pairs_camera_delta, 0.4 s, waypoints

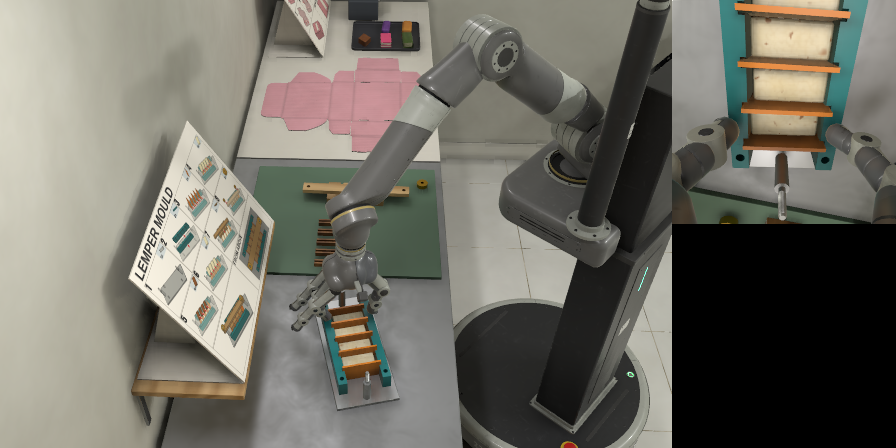R 28 185 1568, -1 74 67, -98 13 -15, 78, tips 0 -53 176, 30 118 162, 0 49 178, -30 113 167. Base. Camera 1269, -2 -74 -68

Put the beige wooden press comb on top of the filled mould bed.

position x=+0 y=-4 z=-4 grip=-1 thumb thumb_x=+0 thumb_y=+1 thumb_z=+0 index index_x=+0 index_y=+6 index_z=-4 middle middle_x=+0 middle_y=+1 middle_z=+0 ring ring_x=+0 ring_y=+12 ring_z=-10 | base forward=+0 left=+0 turn_left=+0.0
